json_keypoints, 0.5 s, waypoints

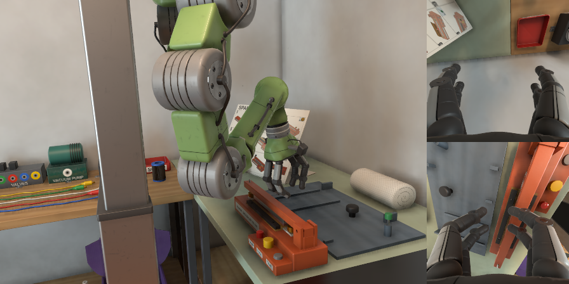R 303 -31 137, 20 2 -98, -94 -27 -20, 36, tips 19 -26 146, 18 26 147, -18 26 146, -18 -26 147. L 184 770 329, 5 25 -97, -99 12 -2, 126, tips 18 74 147, 18 -74 147, -18 -74 147, -18 74 147. Base. Camera -116 -852 472, 25 94 -22, 96 -27 -6
{"right": {"points": [278.5, -33.6, 254.1, 329.3, -23.0, 142.3, 276.7, -38.3, 130.9], "thumb": [18.8, -26.0, 146.4], "index": [18.4, 25.9, 146.6], "middle": [-18.4, 25.8, 146.3], "ring": [-18.4, -26.0, 146.5]}, "left": {"points": [178.4, 739.7, 444.7, 111.6, 779.1, 327.6, 256.5, 760.9, 329.8], "thumb": [18.4, 74.0, 146.6], "index": [18.4, -74.1, 146.5], "middle": [-18.4, -74.1, 146.5], "ring": [-18.4, 74.1, 146.5]}, "base": [0.0, 0.0, 0.000]}

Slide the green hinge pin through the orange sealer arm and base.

{"right": {"points": [304.8, -71.7, 231.5, 386.8, -52.3, 141.4, 350.5, -89.4, 118.3], "thumb": [18.8, -26.1, 146.5], "index": [18.4, 26.5, 146.5], "middle": [-18.4, 25.7, 146.2], "ring": [-18.4, -26.1, 146.5]}, "left": {"points": [178.4, 739.7, 444.7, 111.5, 779.2, 327.6, 256.4, 761.0, 329.8]}, "base": [0.2, -0.1, 0.000]}
